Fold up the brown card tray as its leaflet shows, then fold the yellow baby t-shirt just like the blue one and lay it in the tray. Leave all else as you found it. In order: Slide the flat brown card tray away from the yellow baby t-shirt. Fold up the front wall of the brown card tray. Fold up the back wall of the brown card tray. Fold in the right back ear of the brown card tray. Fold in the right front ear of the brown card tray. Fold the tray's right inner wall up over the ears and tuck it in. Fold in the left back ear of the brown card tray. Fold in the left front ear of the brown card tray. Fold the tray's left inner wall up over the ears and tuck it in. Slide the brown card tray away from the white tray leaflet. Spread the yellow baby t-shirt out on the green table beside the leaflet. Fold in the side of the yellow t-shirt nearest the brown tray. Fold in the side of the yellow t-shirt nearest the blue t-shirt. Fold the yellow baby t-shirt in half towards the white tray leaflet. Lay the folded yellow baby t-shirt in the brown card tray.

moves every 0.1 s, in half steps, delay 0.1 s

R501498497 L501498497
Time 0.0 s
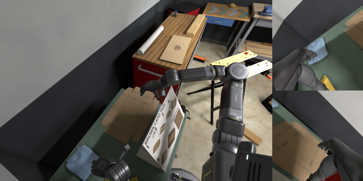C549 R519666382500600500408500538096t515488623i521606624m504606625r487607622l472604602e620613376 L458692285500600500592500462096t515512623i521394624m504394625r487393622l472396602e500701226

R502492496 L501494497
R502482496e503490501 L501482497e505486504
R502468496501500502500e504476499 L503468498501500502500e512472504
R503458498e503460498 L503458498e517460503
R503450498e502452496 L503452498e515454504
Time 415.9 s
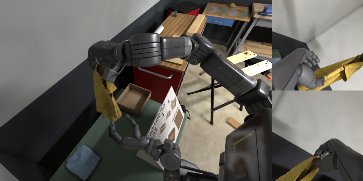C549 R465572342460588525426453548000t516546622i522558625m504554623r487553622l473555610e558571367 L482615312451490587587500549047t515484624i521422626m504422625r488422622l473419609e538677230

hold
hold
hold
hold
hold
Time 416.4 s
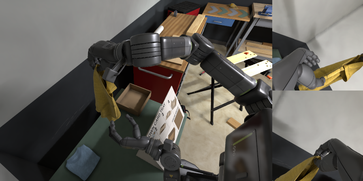C549 R465572342460588525426453548000t516546622i522558625m504554623r487553622l473555609e558571367 L482615312451490587587500549047t515484624i521422626m504422625r488422622l473419609e538677230

hold
hold
hold
hold
L499496515500494500500t500499500i500501500m500501500r500501500l500502500e486492518
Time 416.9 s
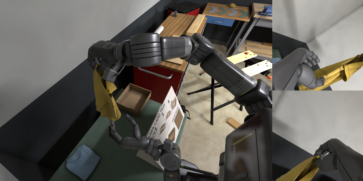C549 R465572342460588525426453548000t516546622i522558625m504554623r487553622l473555610e558571367 L482615312451490587587500549047t515484624i521422626m504422625r488422622l473419609e538677230

L495494532500488500500t500495500i500503500r500503500l500503500e473482536
L492490540500484500500t500498500m500502500l500502500e466476545
L492490540500484500500t501494500i500504500r500503500l500503500e469474546
L494492539500484500500t501487498i499508499m500505500l500502500e483478550
L493492537500486500500t500501500i500501500m500500501r500502500l500503500e494482552
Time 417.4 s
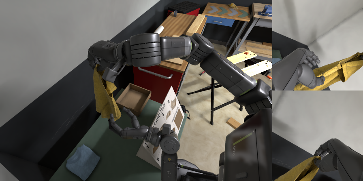C549 R465572342460588525426453548000t516546622i522558625m504554623r487553622l473555610e558571367 L480614322440490579580500560036t515477624i521427625m504425625r488425622l473423609e531671241

L489492532500492500500t500497500i500503500m500502500e483478534
L485494527t499505501i500498500m500502500r500502500l500502500e466474517
L479494523e470476512
L479496523t500502500i500499500r500502500l500501500e482484515
L484494519
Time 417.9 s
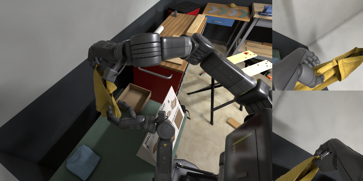C549 R465572342460588525426453548000t516546622i522558625m504554623r487553622l473555610e558571367 L475612330437490577578500563035t515478624i521428625m504428625r488427622l473425609e526665248

L491496514l500501500
L494496511t500495500i500502500m500501500e490488506
R503496497 L494496511t500499500i500501500e482484505
L494496507t500496500i500502500m500501500
Lt500502500i500500501
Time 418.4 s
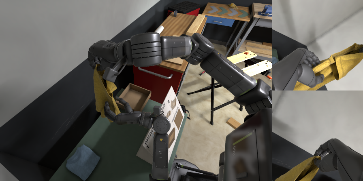C549 R465572342460588525426453548000t516546622i522558625m504554623r487553622l473555610e558571367 L472612333437490577578500563032t515476624i521429625m504429625r488428622l473426609e523663250

Li500499500
Li500499500
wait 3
L502498495
hold
L501496497
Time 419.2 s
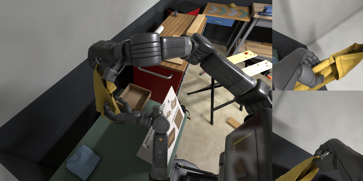C549 R465572342460588525426453548000t516546622i522558625m504554623r487553622l473555610e558571367 L472612333437490577578500563033t515477624i521429626m504429625r488428622l473426609e523663249

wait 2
Lt500499500i500501500r500503500l500503500
L502498499t501492499i500505499m500502500
Lt500498500i500503500l500502500
Lt500494499i500504499l500501500
Lt501486497i500508499m500505499
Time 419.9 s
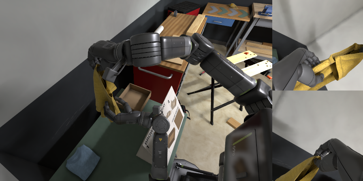C549 R465572342460588525426453548000t516546622i522558625m504554623r487553622l473555609e558571367 L472612333437490577578500563027t516473624i521432625m504431625r488431622l473429609e523663249

Lt500501500i500499500m500501500
Li500498501r500503500l500503500
L500498500t499502501i500500501m500501500r500508500l500508500
Lt500491498i500506499m500503499r500507500
Lt502480495i500511497m500506499
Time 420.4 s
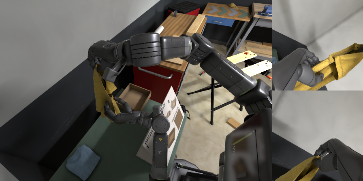C549 R465572342460588525426453548000t516546622i522558625m504554623r487553622l473555610e558571367 L472612333437490577578500563022t515471624i521434626m504433625r488436622l473434609e523663250

Lt500502501i500501500m500500501r500498500l500498500
Lt499509503i500495501m500499501r500496500l500496500
Lt499510503i500495501r500501500l499500500
Lt500495499i500503499m500502499r500505500l500505500
L500498500t501484495i500509498m500505498
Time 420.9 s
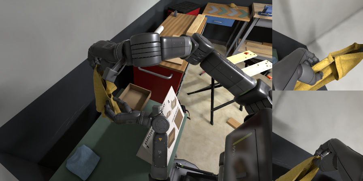C549 R465572342460588525426453548000t516546622i522558625m504554623r487553622l473555610e558571367 L472612333437490577578500563019t515469624i521436625m504435625r488437622l472434609e523663250

Lt500501501i500500501m500502500r500499500l500499500
Lt500505502i500496501m500499501r500501500l500501500
Lt500498500i500501500m500501500
Lt502481493i499510497m500505498r500503500l500504500
Lt502476490i499513496m500507498
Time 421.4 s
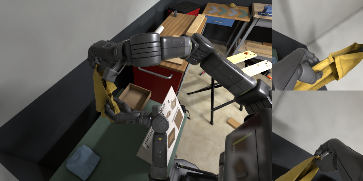C549 R465572342460588525426453548000t516546622i522558625m504554623r487553622l473555610e558571367 L471612334437490577578500563008t516462623i521440625m504438625r488441622l473439609e523663250

Lt502481491i499510496m500506498r500502500l500502500
Li500511496r500502500l500502500
Li500512496m500504499
Lt503484493
Lr500501500l500501500
